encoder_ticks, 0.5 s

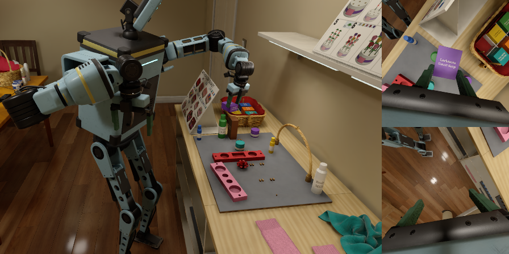R joints 97 81 -62 132 -75 107 -47, 297 -364 1140, 0 0 -100, 99 17 0, 110. L joints 121 46 -119 97 106 -88 16, 441 302 1029, -23 12 -97, 49 87 0, 54. Torso joints 499. Base. Camera 831 -1059 1576, -37 82 -44, 90 43 3
3152,2975,1340,3547,1196,3268,1511,110,3425,2567,697,3154,3257,1044,2234,54,499,0,0,2048

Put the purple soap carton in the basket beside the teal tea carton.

3155,2976,1342,3549,1199,3270,1513,110,3360,2566,675,2808,3316,1035,2228,51,498,0,0,2048
